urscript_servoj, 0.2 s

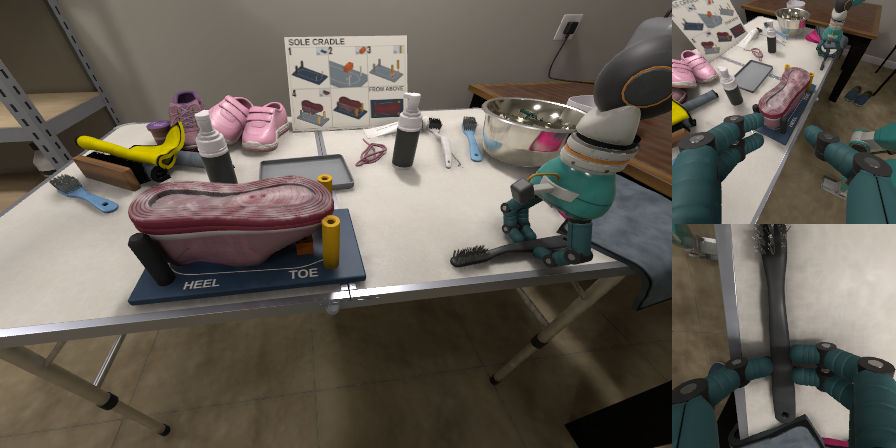R joints 60 71 -70 100 -108 65 -141, 434 -335 1, 1 -1 -100, 99 12 0, 14, tips 0 -18 130, 12 13 130, -12 14 130. L joints -5 62 33 125 -69 71 -135, 360 310 274, 37 -73 -58, -89 -45 -1, 40, tips 0 29 146, 12 -28 147, -12 -28 146. Torso joints 447. Base. Head -6 41. Camera 189 -9 295, 75 -8 -66, -10 -99 0
servoj([1.0498, 1.2430, -1.2196, 1.7482, -1.8839, 1.1316, -2.4589]) # right
rq_move(226) # right
set_thumb([0.000, -0.018, 0.130]) # right
set_index([0.012, 0.013, 0.130]) # right
set_middle([-0.012, 0.014, 0.130]) # right
servoj([-0.0846, 1.0819, 0.5828, 2.1798, -1.1977, 1.2449, -2.3621]) # left
rq_move(175) # left
set_thumb([0.000, 0.029, 0.146]) # left
set_index([0.012, -0.028, 0.147]) # left
set_middle([-0.012, -0.028, 0.146]) # left
set_torso([0.447])
set_base([0.000, 0.000, 0.0000])
set_head([-0.1039, 0.7211])

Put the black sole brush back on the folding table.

servoj([1.0494, 1.2429, -1.2195, 1.7467, -1.8829, 1.1306, -2.4606]) # right
rq_move(219) # right
set_thumb([0.000, -0.020, 0.130]) # right
set_index([0.012, 0.015, 0.130]) # right
set_middle([-0.012, 0.016, 0.130]) # right
set_thumb([0.000, 0.028, 0.146]) # left
